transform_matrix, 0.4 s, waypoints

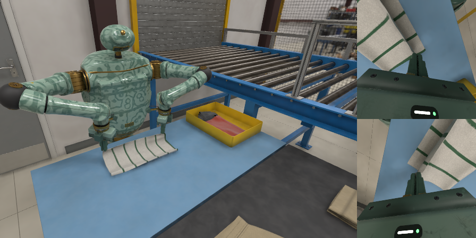R 326 -214 70, -14 -1 -99, 75 65 -11, 2. L 353 110 67, -13 1 -99, -65 75 9, 2. Base. Camera 1167 -438 655, -69 56 -46, 62 79 3
right matrix: -0.647 0.750 -0.141 0.326 0.758 0.653 -0.005 -0.214 0.088 -0.110 -0.990 0.070; gripper: 0.002
left matrix: -0.746 -0.652 -0.134 0.353 -0.659 0.752 0.008 0.110 0.096 0.094 -0.991 0.067; gripper: 0.002
base: 0.000 0.000 0.000

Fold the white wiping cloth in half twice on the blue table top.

right matrix: -0.647 0.749 -0.142 0.309 0.758 0.653 -0.006 -0.212 0.088 -0.111 -0.990 0.046; gripper: 0.006
left matrix: -0.749 -0.649 -0.135 0.341 -0.656 0.755 0.013 0.111 0.094 0.099 -0.991 0.042; gripper: 0.005
